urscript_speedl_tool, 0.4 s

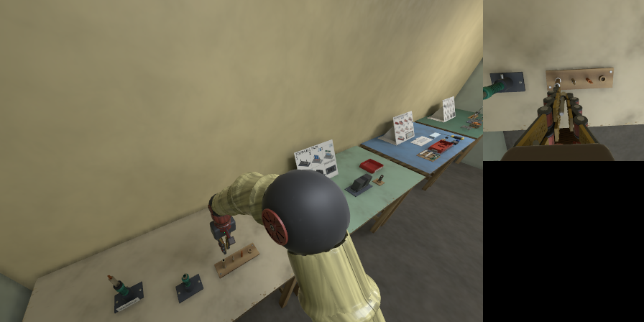R -69 754 412, 1 100 0, 87 -1 50, 9. Base. Camera 933, 0 58 82, 100 0 0

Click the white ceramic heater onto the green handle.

speedl(in_tool([0.000, -0.217, -0.054, 0.00, 0.00, 0.00]), a=5)
rq_move(255)
set_base([0.000, 0.000, 0.000])
